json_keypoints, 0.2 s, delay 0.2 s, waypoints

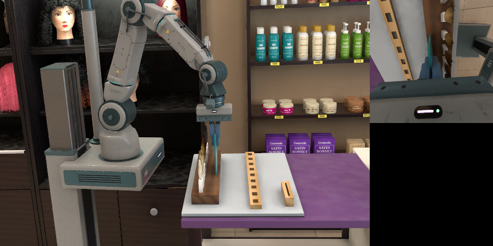R 438 -153 143, 0 -1 -100, -99 -11 0, 3. Base. Camera 659 -1633 632, -20 94 -27, 98 20 -5
{"arm": {"points": [437.9, -152.1, 262.7, 449.9, -151.7, 142.7, 426.8, -154.2, 142.7]}, "base": [0.0, 0.0, 0.000]}

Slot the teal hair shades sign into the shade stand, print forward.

{"arm": {"points": [439.0, -153.2, 262.2, 469.4, -150.6, 142.3, 409.5, -156.7, 142.1]}, "base": [0.1, 0.0, 0.000]}
